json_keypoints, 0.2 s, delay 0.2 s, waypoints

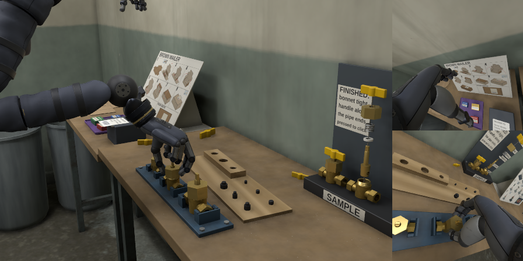R 158 -496 64, 0 0 -100, 43 -90 0, 28, tips 15 25 124, 24 68 125, 6 69 125, -10 43 56, -22 41 51. L 580 -94 427, 0 0 -100, -100 0 0, 96, tips 15 12 123, 21 -106 124, 4 -106 125, -13 -107 122, -28 -104 102. Base. Camera -624 -1000 448, 83 47 -30, 48 -88 -3
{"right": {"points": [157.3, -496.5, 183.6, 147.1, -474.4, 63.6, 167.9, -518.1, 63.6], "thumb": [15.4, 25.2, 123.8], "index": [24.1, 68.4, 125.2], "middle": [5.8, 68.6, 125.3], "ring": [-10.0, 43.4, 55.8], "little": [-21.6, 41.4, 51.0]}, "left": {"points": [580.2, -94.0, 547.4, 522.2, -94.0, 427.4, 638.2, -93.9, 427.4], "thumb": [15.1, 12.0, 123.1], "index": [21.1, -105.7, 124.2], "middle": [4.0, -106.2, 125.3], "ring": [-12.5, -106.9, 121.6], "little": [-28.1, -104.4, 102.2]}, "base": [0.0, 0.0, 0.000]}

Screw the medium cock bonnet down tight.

{"right": {"points": [157.5, -496.2, 183.5, 145.2, -470.6, 63.5, 169.7, -521.6, 63.5], "thumb": [15.1, 20.4, 124.2], "index": [24.3, 73.1, 125.7], "middle": [6.0, 73.3, 125.5], "ring": [-10.1, 43.7, 55.5], "little": [-20.9, 40.6, 51.9]}, "left": {"points": [580.9, -93.4, 546.8, 522.8, -93.4, 426.8, 638.8, -93.4, 426.8]}, "base": [0.0, -0.1, 0.000]}
